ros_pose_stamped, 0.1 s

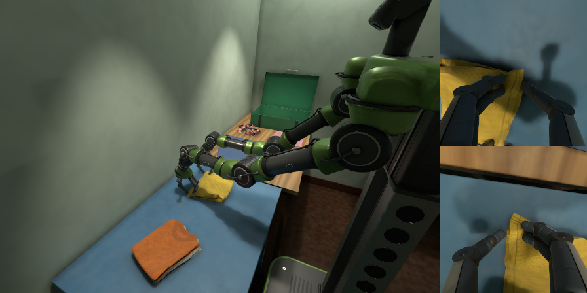R 723 -166 20, -13 -3 -99, -97 -20 14, 27, tips 0 -23 145, 12 21 146, -12 22 146. L 708 45 30, -27 -5 -96, 94 19 -27, 27, tips 0 22 145, 12 -22 146, -12 -21 147. Base. Camera 210 761 742, 37 -81 -46, -90 -43 2
right_pose: {position: {x: 0.7233, y: -0.1665, z: 0.0196}, orientation: {x: 0.772, y: -0.632, z: -0.042, w: 0.054}}
right_gripper: {position: 0.0268}
right_thumb: {thumb_x: 0.0000, thumb_y: -0.0226, thumb_z: 0.1451}
right_index: {index_x: 0.0115, index_y: 0.0212, index_z: 0.1461}
right_middle: {middle_x: -0.0115, middle_y: 0.0215, middle_z: 0.1462}
left_pose: {position: {x: 0.7083, y: 0.0452, z: 0.0301}, orientation: {x: -0.627, y: -0.767, z: 0.105, w: 0.090}}
left_gripper: {position: 0.0266}
left_thumb: {thumb_x: 0.0000, thumb_y: 0.0224, thumb_z: 0.1452}
left_index: {index_x: 0.0115, index_y: -0.0218, index_z: 0.1462}
left_middle: {middle_x: -0.0115, middle_y: -0.0207, middle_z: 0.1466}
base: {forward: 0.0000, left: 0.0000, turn_left: 0.000}

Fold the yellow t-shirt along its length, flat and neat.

right_pose: {position: {x: 0.7192, y: -0.1666, z: 0.0176}, orientation: {x: 0.772, y: -0.632, z: -0.043, w: 0.056}}
right_gripper: {position: 0.0195}
right_thumb: {thumb_x: 0.0000, thumb_y: -0.0185, thumb_z: 0.1451}
right_index: {index_x: 0.0115, index_y: 0.0181, index_z: 0.1461}
right_middle: {middle_x: -0.0115, middle_y: 0.0175, middle_z: 0.1462}
left_pose: {position: {x: 0.7062, y: 0.0451, z: 0.0290}, orientation: {x: -0.627, y: -0.767, z: 0.105, w: 0.090}}
left_gripper: {position: 0.0187}
left_thumb: {thumb_x: 0.0000, thumb_y: 0.0184, thumb_z: 0.1452}
left_index: {index_x: 0.0115, index_y: -0.0177, index_z: 0.1462}
left_middle: {middle_x: -0.0115, middle_y: -0.0157, middle_z: 0.1466}
